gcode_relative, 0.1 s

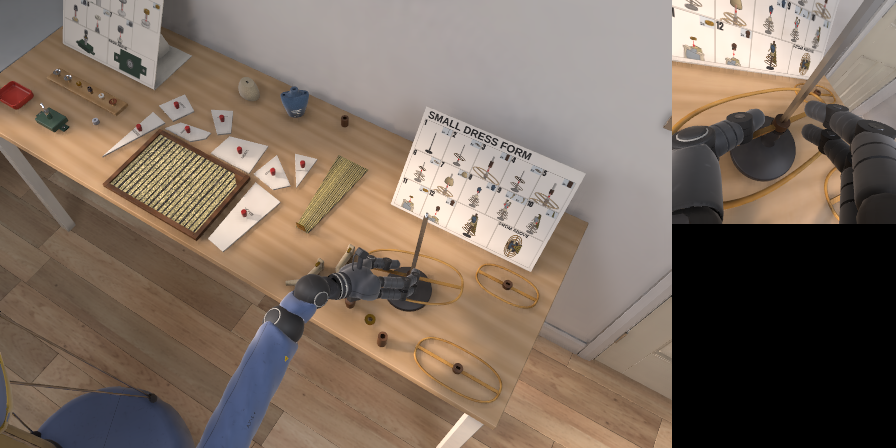R 953 -201 877, 89 -9 -44, 8 -93 36, 45, tips 0 -34 177, 15 33 178, -15 33 178. Base. Camera 488 -630 2087, 28 44 -85, 84 -54 0

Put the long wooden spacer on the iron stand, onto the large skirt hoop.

G91 G1 X-19.5 Y-2.9 Z5.2 A0.6 B1.2 C0.1 S44.4
